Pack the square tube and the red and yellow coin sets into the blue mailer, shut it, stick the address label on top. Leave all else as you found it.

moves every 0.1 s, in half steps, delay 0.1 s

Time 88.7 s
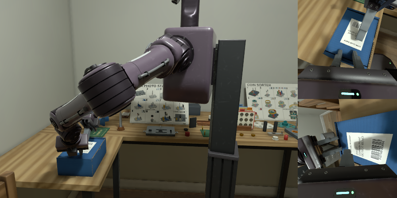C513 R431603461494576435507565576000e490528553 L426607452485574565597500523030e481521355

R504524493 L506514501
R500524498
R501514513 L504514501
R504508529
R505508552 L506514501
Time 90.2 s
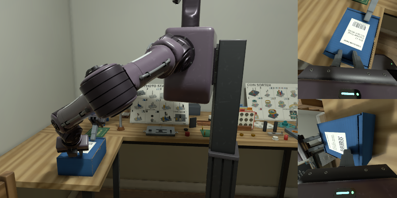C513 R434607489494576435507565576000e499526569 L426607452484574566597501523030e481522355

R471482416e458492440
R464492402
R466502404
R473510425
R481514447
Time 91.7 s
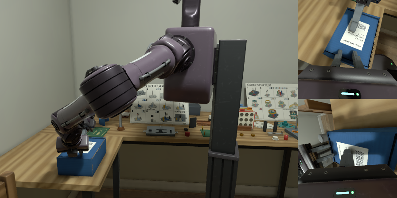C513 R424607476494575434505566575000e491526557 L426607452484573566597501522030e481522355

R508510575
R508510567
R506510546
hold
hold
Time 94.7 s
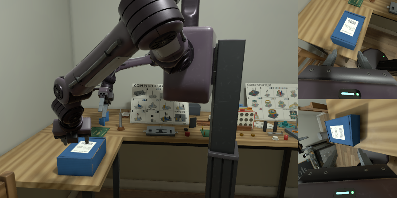C513 R441583513495576436507564576060e513512586 L437582426485575565597500522060e502488346

hold
hold
hold
hold
hold
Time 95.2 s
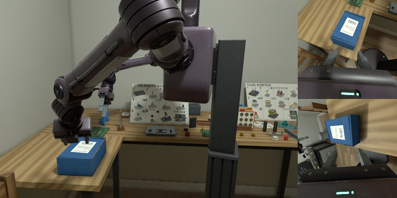C513 R441583513495576436507564576060e513512586 L437582426485575565597500522060e502488346

done
